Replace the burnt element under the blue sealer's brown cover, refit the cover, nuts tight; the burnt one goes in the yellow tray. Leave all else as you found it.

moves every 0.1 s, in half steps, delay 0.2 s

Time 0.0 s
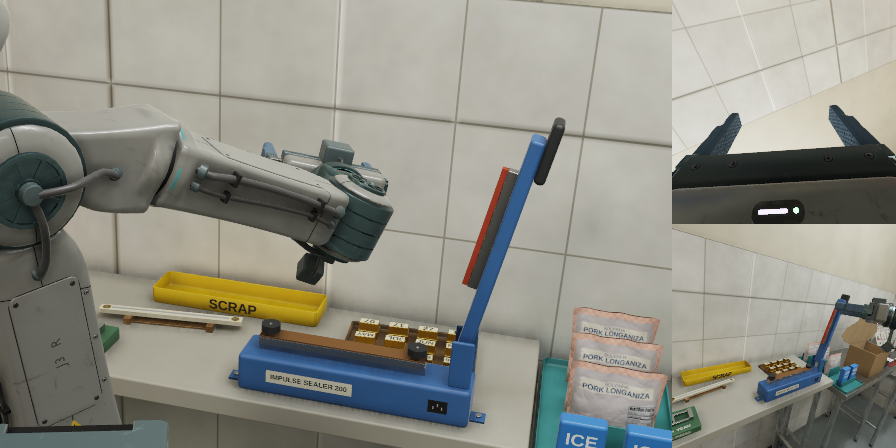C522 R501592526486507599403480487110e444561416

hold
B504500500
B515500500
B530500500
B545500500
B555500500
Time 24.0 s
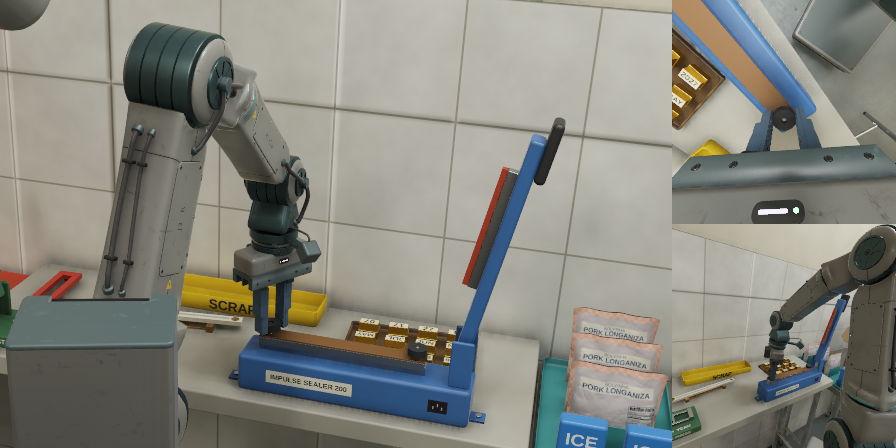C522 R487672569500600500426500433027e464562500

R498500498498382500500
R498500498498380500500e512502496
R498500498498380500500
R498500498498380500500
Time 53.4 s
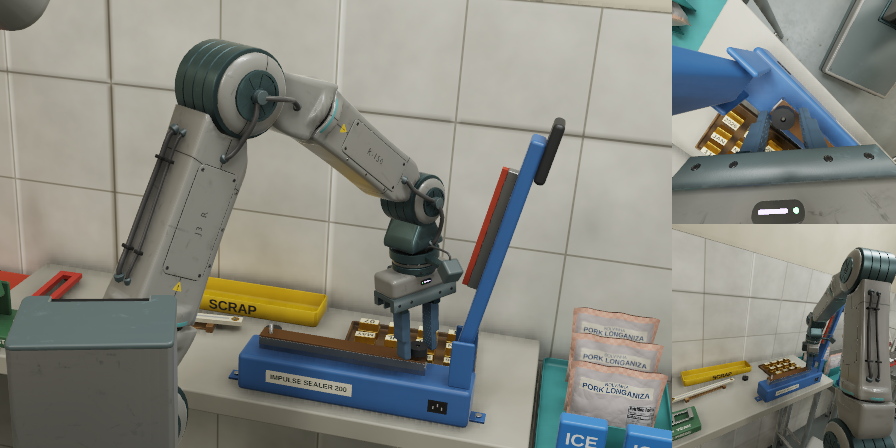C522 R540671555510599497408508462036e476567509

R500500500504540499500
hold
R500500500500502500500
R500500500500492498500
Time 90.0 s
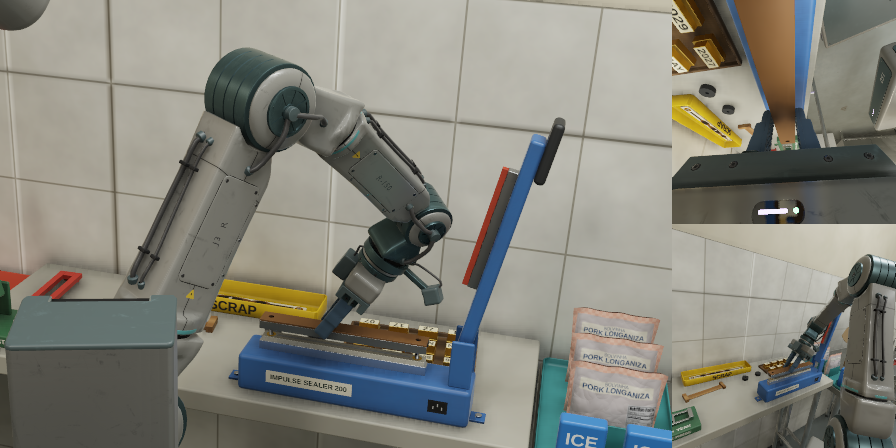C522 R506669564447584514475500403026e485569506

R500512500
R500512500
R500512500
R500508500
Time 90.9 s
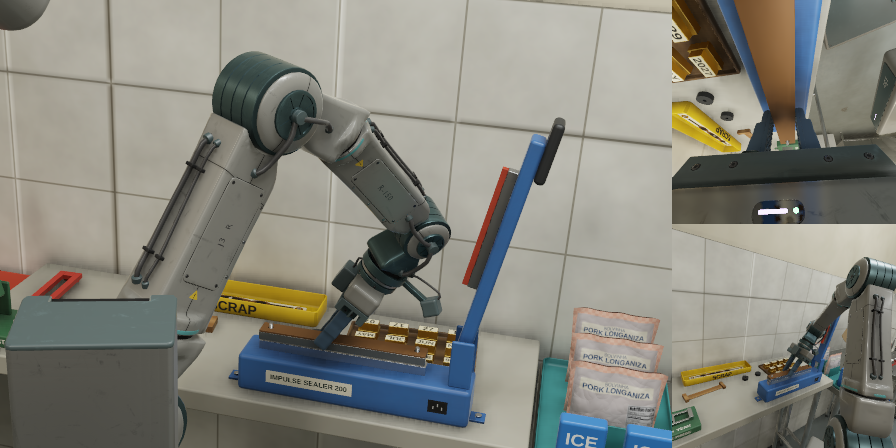C522 R506673564447584514475500403026e487570507

R500512500
R500508500
R500506500
hold
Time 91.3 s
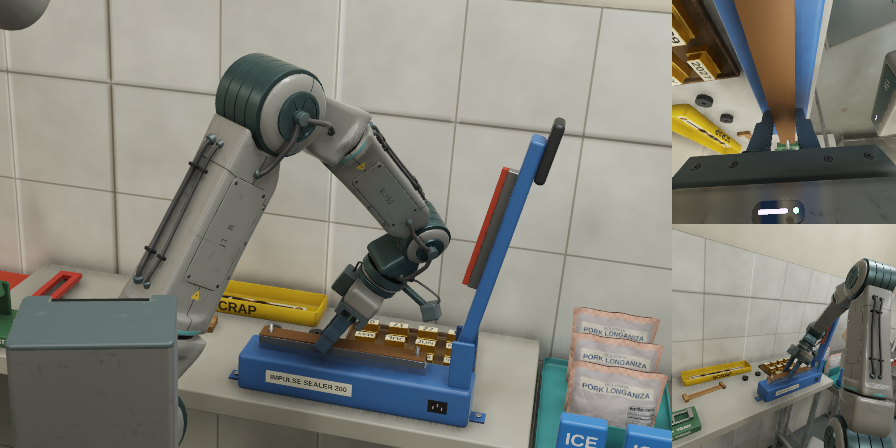C522 R506675564447584514475500403026e488571508

hold
R500502500500500500514
hold
hold
hold
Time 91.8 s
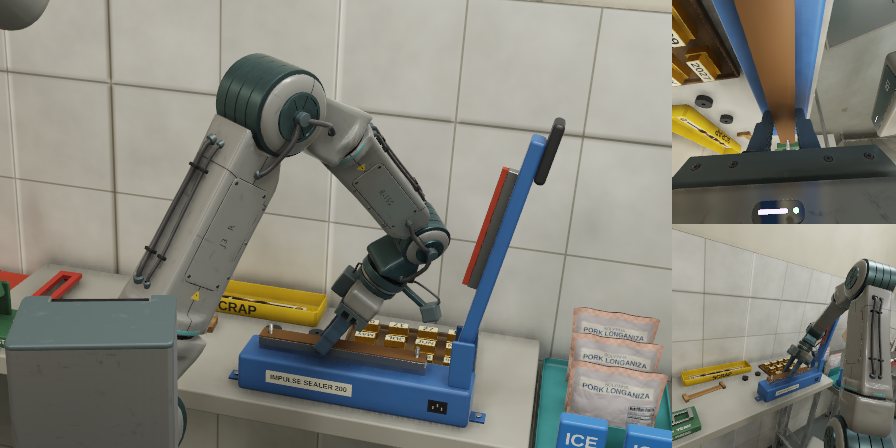C522 R506675564447584514475500403040e488571508

R500494498
R500484500
R500466502
R499446504500500500503
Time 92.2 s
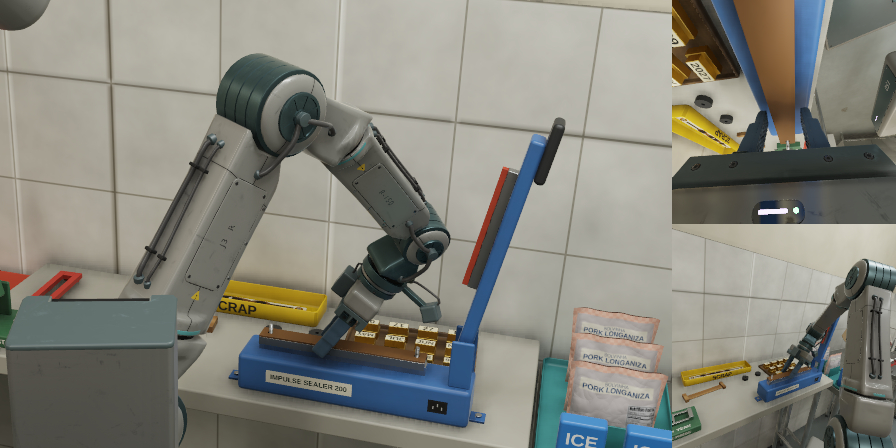C522 R506674564447584514475500403040e487570507

R497438521
R493442546
R490462579496500488500
R489482607491500469500
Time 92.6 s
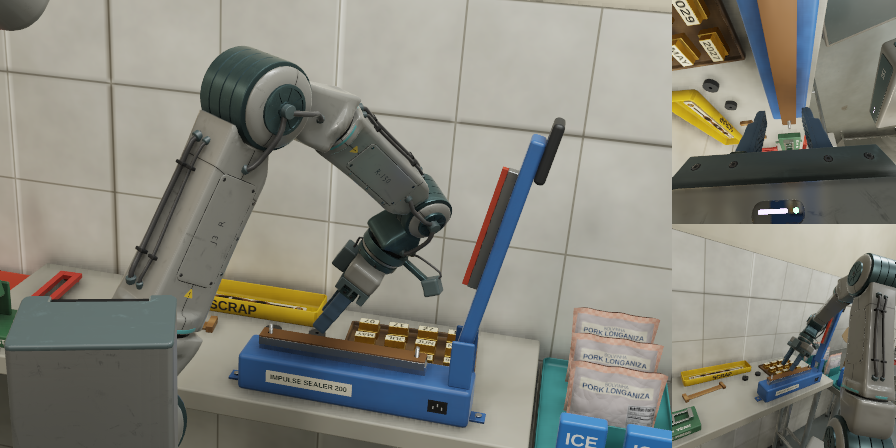C522 R506663568447584514475500403043e483568506

R487500624489500453500
R489512625488500447500
R497528606488500449500
R499550581491500455500e480526566
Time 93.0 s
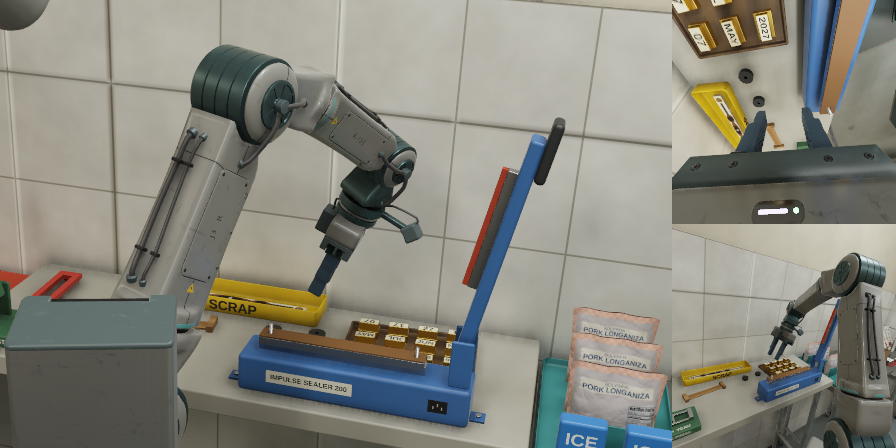C522 R504662591471596507475500403043e478571517

R502568550492500461500e482524555
R506572525492500465500e481520546
R507564507493500471500
R506550499497500478500
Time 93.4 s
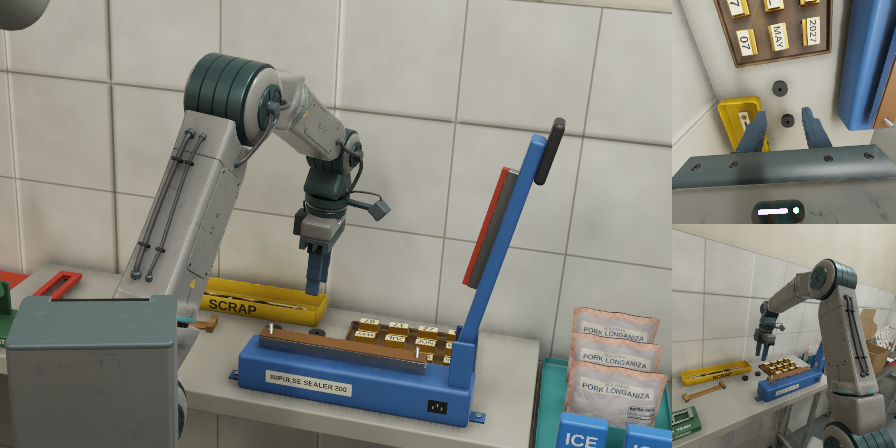C522 R504673603499600500475500403043e474576529

R506536497498500486500
R502524500
R500514500
hold
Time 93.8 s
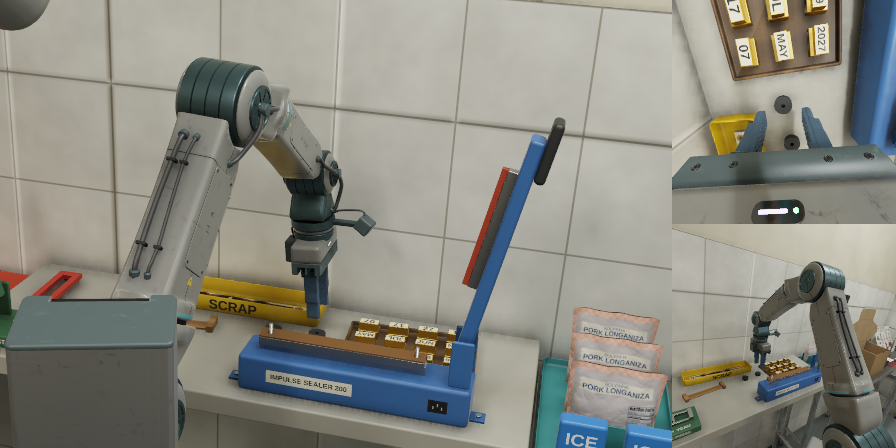C522 R505681603510599497475500403043e472577533

hold
hold
R500514500
R500528500
R500540502
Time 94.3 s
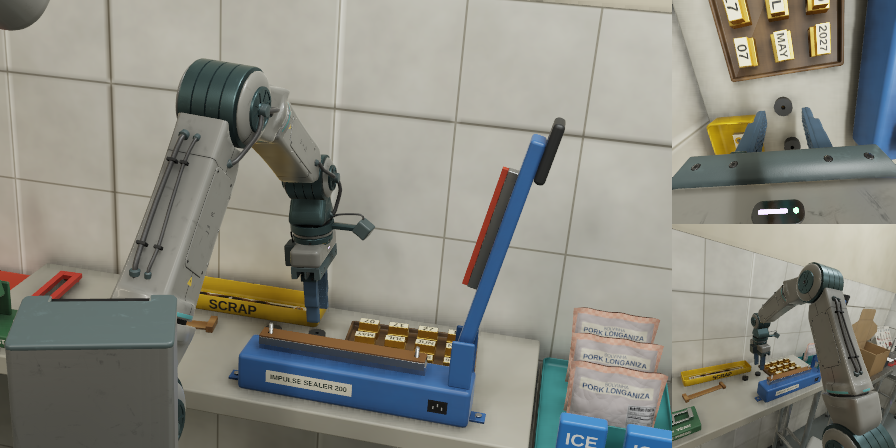C522 R505682603510599498475500403043e472578534

R500540502
R500534500
R500526500
R500518500
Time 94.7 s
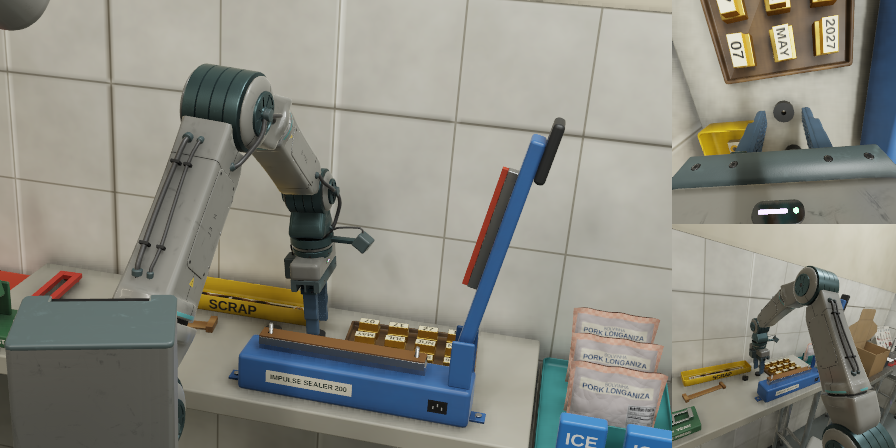C522 R505690603510599498475500403043e473581537

R500512502
hold
R500502500
R500500500500500500460
